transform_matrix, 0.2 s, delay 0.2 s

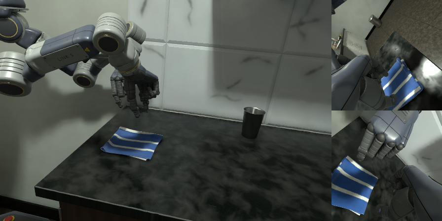R 617 71 981, 21 -2 -98, 12 99 0, 28, tips 15 17 124, 15 77 125, 6 43 74, -10 41 66, -21 39 59. L 532 158 967, 21 -3 -98, 10 99 -1, 29, tips 15 -17 124, 15 -77 125, 6 -44 74, -10 -40 66, -22 -39 59. Camera 794 -523 1219, -17 92 -36, 98 20 7
right matrix: -0.970 0.123 0.211 0.617 0.121 0.992 -0.023 0.071 -0.212 0.003 -0.977 0.981; gripper: 0.028; thumb: 0.015 0.017 0.124; index: 0.015 0.077 0.125; middle: 0.006 0.043 0.074; ring: -0.010 0.041 0.066; little: -0.021 0.039 0.059
left matrix: -0.973 0.104 0.207 0.532 0.100 0.995 -0.029 0.158 -0.209 -0.008 -0.978 0.967; gripper: 0.029; thumb: 0.015 -0.017 0.124; index: 0.015 -0.077 0.125; middle: 0.006 -0.044 0.074; ring: -0.010 -0.040 0.066; little: -0.022 -0.039 0.059

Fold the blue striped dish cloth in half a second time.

right matrix: -0.971 0.122 0.204 0.611 0.119 0.993 -0.027 0.021 -0.206 -0.002 -0.979 0.983; gripper: 0.029; middle: 0.006 0.044 0.074; ring: -0.010 0.041 0.065
left matrix: -0.973 0.103 0.208 0.535 0.099 0.995 -0.029 0.149 -0.209 -0.008 -0.978 0.968; middle: 0.006 -0.044 0.075; little: -0.021 -0.039 0.059
